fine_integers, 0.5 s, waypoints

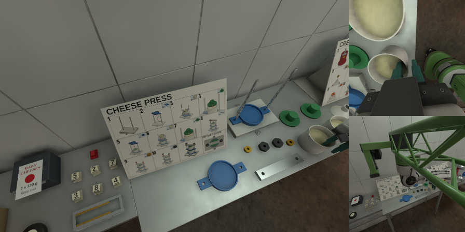R 530 -492 67, 0 0 -100, -99 -16 0, 27. Base. Camera 508 169 665, 52 -20 -83, -36 -93 0
53015,-49190,6695,-23880,20391,-73,2655,0,0,0

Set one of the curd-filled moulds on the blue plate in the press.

53009,-49220,6641,-23878,20401,-92,0,4,6,0
